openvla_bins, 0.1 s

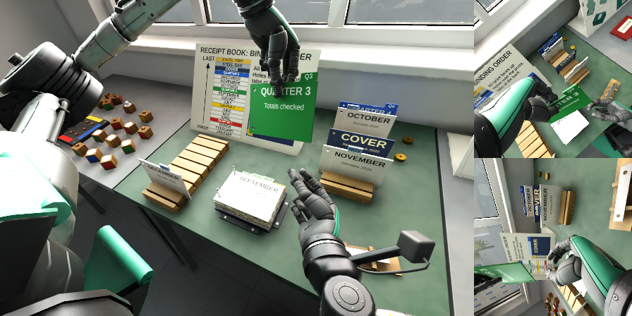R 116 35 415, -40 -76 51, 62 19 76, 17, tips 15 31 124, 24 63 125, 7 63 126, -10 40 66, -22 39 59. L 82 -128 413, 1 95 31, -69 23 -69, 0, tips 15 -42 124, 24 -54 125, 7 -54 125, -10 -43 56, -22 -41 51. Base. Head 38 36. Camera 1240, -12 -71 -70

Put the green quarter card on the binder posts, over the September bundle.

132 123 125 140 130 121 48 128 127 128 128 128 128 128 128 128 128 128 128 128 128 128 128 128 128 128 128 128 0 128 128 128 128 128 128 128 128 128 128 128 128 128 128 128 128 128 128 128 128
